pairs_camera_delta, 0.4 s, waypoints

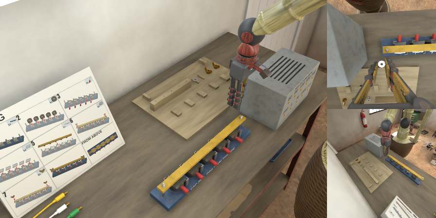R 263 -31 1181, -1 73 69, -70 48 -52, 21. Base. Camera 1740, 0 -74 -67

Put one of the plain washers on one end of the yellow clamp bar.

position x=+15 y=+30 z=-32 rotation rx=-0.6 ry=+0.1 rz=-0.1 grip=-6 | base forward=+0 left=+0 turn_left=+0.0
